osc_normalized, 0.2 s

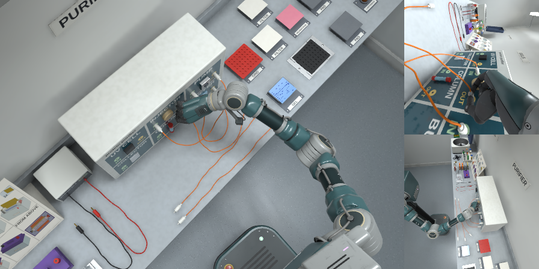R 682 -94 199, 72 12 -68, -9 99 8, 2, tips 19 34 106, 19 58 109, 6 45 63, -10 43 56, -22 42 51. Base. Camera 293 161 1483, 20 -19 -96, -65 -76 1

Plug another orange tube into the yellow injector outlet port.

[0.006, 0.000, -0.004, 0.000, 0.000, 0.000, 1.00, 0.000, 0.000, 0.000, 0.000, 0.000, 0.000, 0.000, 0.000, 0.000, 0.000, 0.000, 0.000, 0.000, 0.000, 0.000, 0.000, 0.000, 0.000]
